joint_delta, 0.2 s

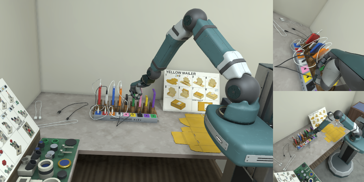R joints 58 46 104 -11 0, 397 -506 167, 3 -5 -100, 53 -84 6, 0, tips 17 35 106, 18 56 109, 7 45 63. Torso joints 767. Base. Camera 515 740 707, -9 -93 -37, -99 6 10

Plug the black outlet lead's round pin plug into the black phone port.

R504519406572572500t503514492i502488492m500500500 B500500500
